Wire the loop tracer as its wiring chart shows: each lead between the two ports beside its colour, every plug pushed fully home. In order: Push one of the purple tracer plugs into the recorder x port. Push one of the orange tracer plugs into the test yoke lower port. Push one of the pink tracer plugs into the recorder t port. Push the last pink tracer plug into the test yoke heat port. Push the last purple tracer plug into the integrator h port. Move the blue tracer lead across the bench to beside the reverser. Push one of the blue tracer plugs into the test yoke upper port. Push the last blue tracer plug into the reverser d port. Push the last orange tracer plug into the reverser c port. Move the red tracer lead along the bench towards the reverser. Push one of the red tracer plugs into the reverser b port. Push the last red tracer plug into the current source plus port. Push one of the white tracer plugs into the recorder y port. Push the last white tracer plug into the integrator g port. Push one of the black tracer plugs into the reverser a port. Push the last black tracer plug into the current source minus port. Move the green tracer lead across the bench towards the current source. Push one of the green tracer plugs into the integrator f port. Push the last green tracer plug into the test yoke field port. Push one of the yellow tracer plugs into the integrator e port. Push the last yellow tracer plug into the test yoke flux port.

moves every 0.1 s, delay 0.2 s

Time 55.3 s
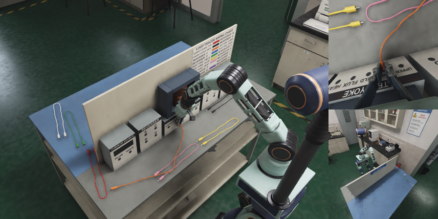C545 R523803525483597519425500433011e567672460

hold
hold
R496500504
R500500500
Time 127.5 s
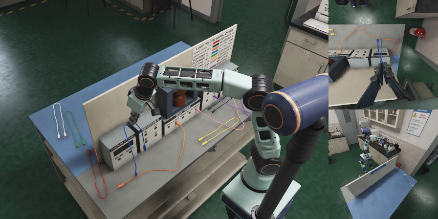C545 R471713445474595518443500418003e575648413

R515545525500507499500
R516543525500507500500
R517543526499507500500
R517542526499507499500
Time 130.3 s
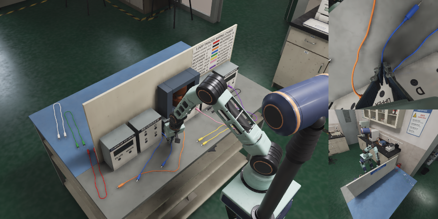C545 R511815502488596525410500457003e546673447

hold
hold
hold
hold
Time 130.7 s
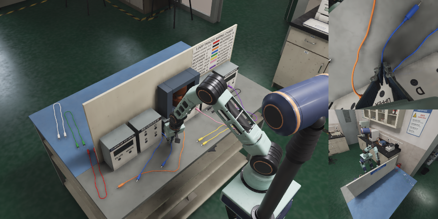C545 R511815502488596525410500457003e546673447

hold
hold
hold
hold
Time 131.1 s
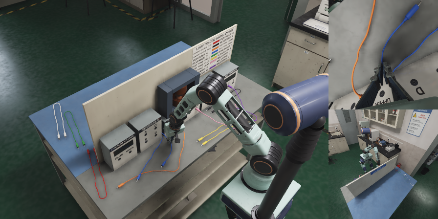C545 R511815502488596525410500457003e546673447

hold
hold
hold
hold
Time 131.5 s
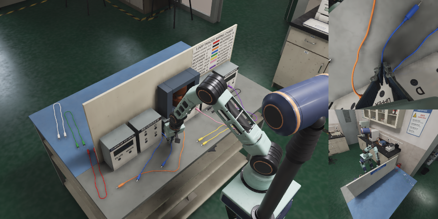C545 R511815502488596525410500457003e546673447

hold
hold
hold
hold
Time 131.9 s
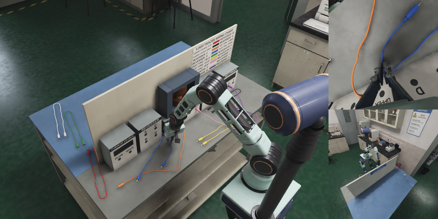C545 R511815502488596525410500457003e546673447

hold
hold
hold
hold
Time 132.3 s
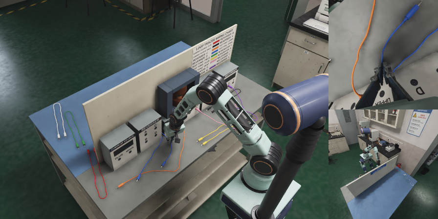C545 R511815502488596525410500457003e546673447

hold
hold
hold
hold
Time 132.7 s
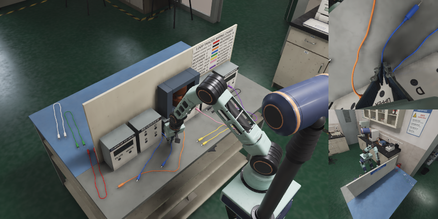C545 R511815502488596525410500457003e546673447

hold
hold
hold
hold
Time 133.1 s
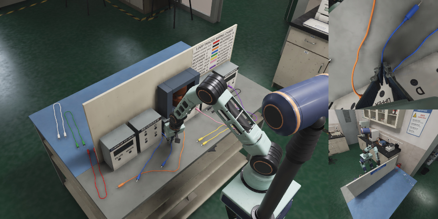C545 R511815502488596525410500457003e546673447

hold
hold
hold
hold
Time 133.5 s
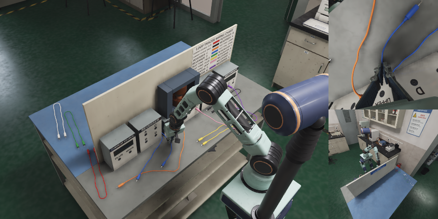C545 R511815502488596525410500457003e546673447

R500500500500500500533
hold
hold
hold
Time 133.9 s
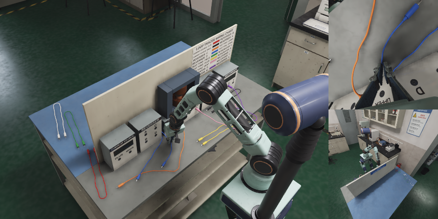C545 R511815502488596525410500457010e546673447

hold
hold
R500500500500500500488
R500491500
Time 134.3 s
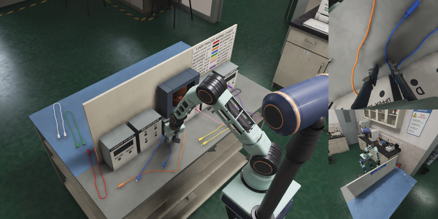C545 R511815502488596525410500457036e546673447

R500478500
R500463500
R500453500
R500453497500495500500
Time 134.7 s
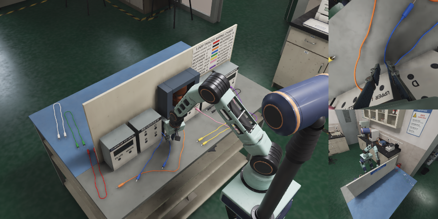C545 R511809502488596525410500457024e548671445

R499460492500488500500
R498475489500481500500
R497492487500476499500
R497502485500473499500
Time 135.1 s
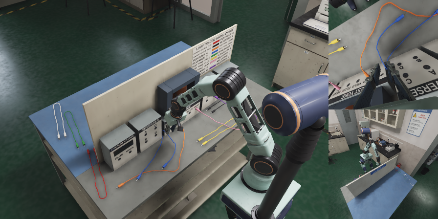C545 R510791501485596524414500449024e559660438

R497505484499473500500
R497504485499473500500
R497504485499473500500
R496504485500473500500
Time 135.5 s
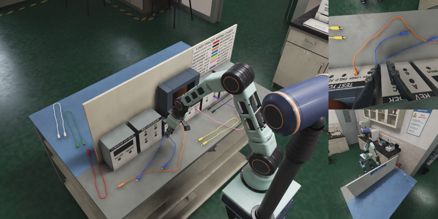C545 R509790494478596516443500418024e566657443

R496504485500473500500
R496505485500473500500
R496505485499473500500
R497505485499473500500
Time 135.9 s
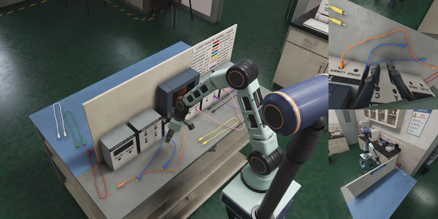C545 R507792487474596506481501402024e572658450

R496504486500473500500
R496505484500473500500
R495505484500473500500
R496505485500473500500
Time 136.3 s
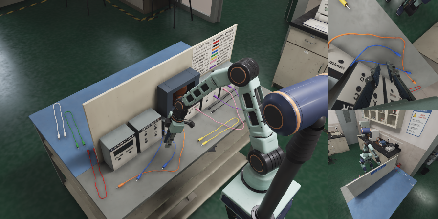C545 R506794480474596495522500402024e575660457

R496505485500473500500
R495506485499474500500
R495506485499475500500
R496507486500477500500
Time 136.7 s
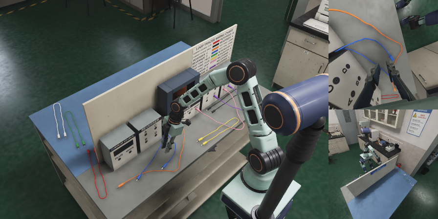C545 R504796474479597485559500419024e575664463

R496507488501480500500
R497510491500484500500
R498515494500489500500e490510506
R499513496500495500500
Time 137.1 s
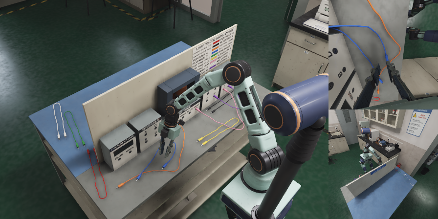C545 R502800468485597479582500443024e573669467

R499505499500498500500
R500500500
hold
hold
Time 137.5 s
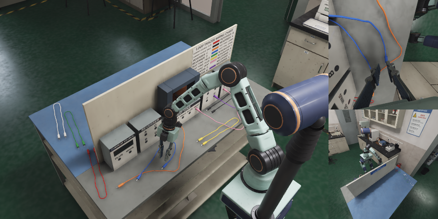C545 R502804467487597477586500450024e569672469

R501501498500503500500
R502504495500506500500
R503508492500508500500
R503512490500509500500
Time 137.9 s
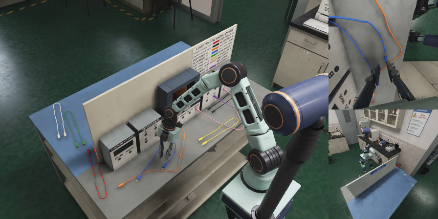C545 R502804466487597478585500447024e570672469

R502516492500508500500
R501519495
R501520498500501500500
R500516500
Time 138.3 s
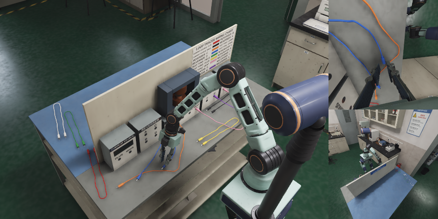C545 R503810463484597480578500438024e567672468

R500511500
R500508500
R500505500
hold
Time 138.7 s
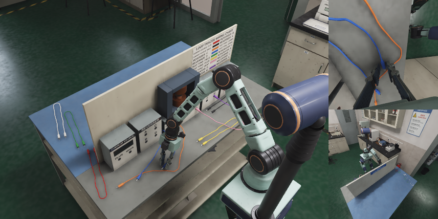C545 R503816463484597480578500438024e564676470

hold
R500503500500501500490
R500503500500501500490
R500504500500500500490
R500503501500500500485
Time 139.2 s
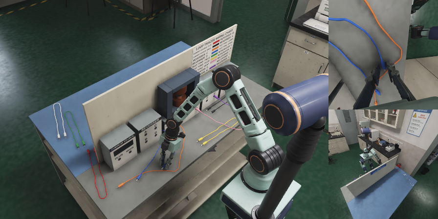C545 R503816463484597480578500437023e564676470

hold
hold
hold
hold
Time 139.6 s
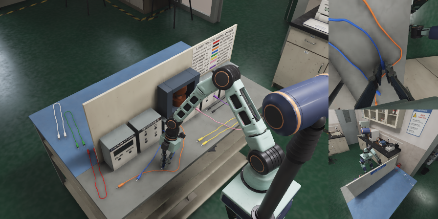C545 R503816462484597480578500437012e564677470

R500501500
R500497500
R500488500500499500500
R500473500
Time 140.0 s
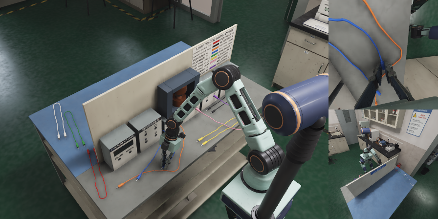C545 R503816463484597480578500437011e564677470

R500461501
R500450501
R499443502499501500500
R498439503498503501500
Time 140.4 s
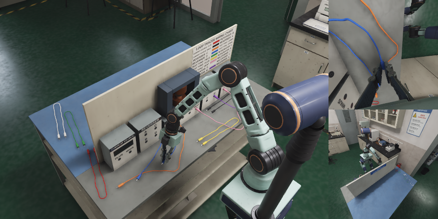C545 R503803463484597480578500437011e569670466

R497438504498504501500
R497438506497504502500
R496436508496505502500
R495437511496506502500
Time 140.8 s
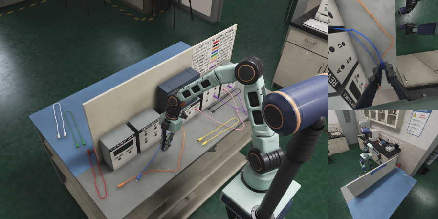C545 R502777464481596480575501434011e580658456

R493437512496507503500
R493437513496508504500
R493436514496509504500
R493439513495509504500
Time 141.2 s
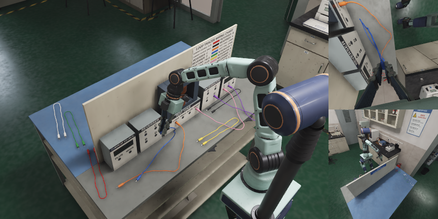C545 R500750469475594477568501427011e588651447

R493437514495509505500
R494437513496509505500
R495437512496510505500
R495437510496510505500
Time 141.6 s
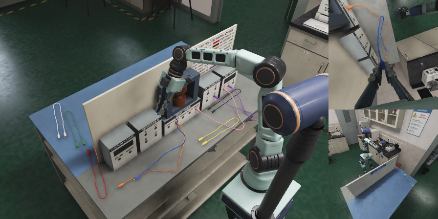C545 R498723474466591476558500418011e592648441

R496437509497509505500
R497438507497509506500
R498438505497509506500
R499437505497509505500
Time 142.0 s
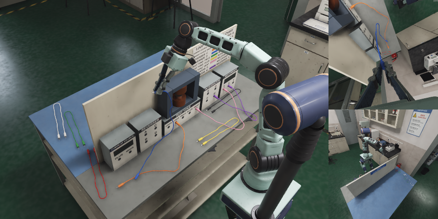C545 R496696478456587478546500411011e593647438

R499440504497508505500
R499444504497508505500
R500451503498508505500
R500464502499508505500
